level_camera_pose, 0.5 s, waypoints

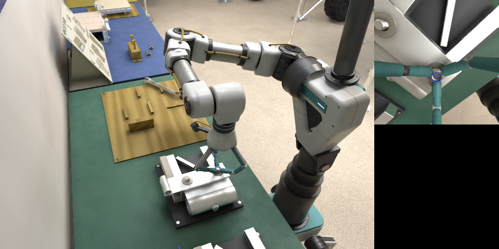R 97 670 518, 0 100 0, 83 0 56, 14, tips 0 -13 166, 11 6 166, -12 7 166. Base. Camera 730, 0 66 75, 100 0 0
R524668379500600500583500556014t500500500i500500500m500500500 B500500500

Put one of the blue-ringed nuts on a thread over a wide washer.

R524668380500600500591500459000t500505497i491497497m507495497
